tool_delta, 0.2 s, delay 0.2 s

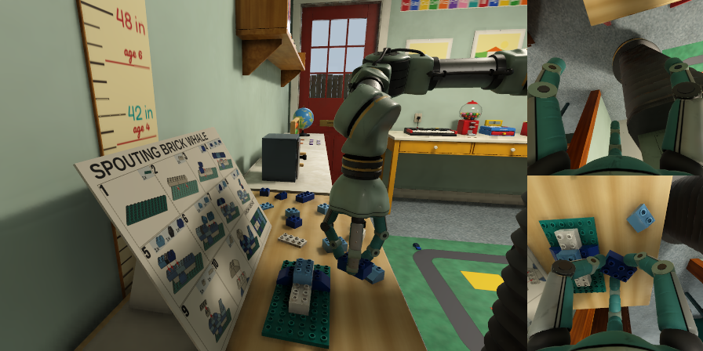R 153 264 422, 0 100 0, 68 0 -73, 31, tips 0 -23 146, 21 11 146, -21 12 146. L 328 9 241, 0 100 0, -11 0 99, 142, tips 0 82 147, 71 -41 147, -71 -41 147. Base. Camera 334, 0 27 96, 100 0 0

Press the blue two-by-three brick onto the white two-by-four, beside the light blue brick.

R498432490500500582485t500513495i480491490m520492491 L500500500500500500500 B500500500
